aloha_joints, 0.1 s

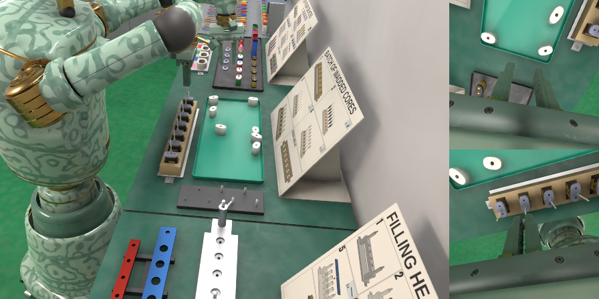R joints 129 -7 -102 88 145 -93 126, 404 109 152, -1 -1 -100, -15 -99 1, 5. L joints 112 49 -86 99 -118 112 -81, 542 233 170, 7 -12 -99, -99 8 -8, 30. Torso joints 228. Base. Camera 411 -941 678, 10 79 -60, 100 -8 5
[1.962, 0.854, -1.505, 1.722, -2.055, 1.954, -1.410, 0.28, 2.243, -0.130, -1.773, 1.539, 2.523, -1.623, 2.205, 0.05, 0.228, 0.000, 0.000, 0.000]

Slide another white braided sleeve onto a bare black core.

[1.962, 0.854, -1.505, 1.722, -2.055, 1.954, -1.410, 0.28, 2.228, -0.126, -1.783, 1.553, 2.499, -1.607, 2.205, 0.06, 0.228, 0.000, 0.000, 0.000]
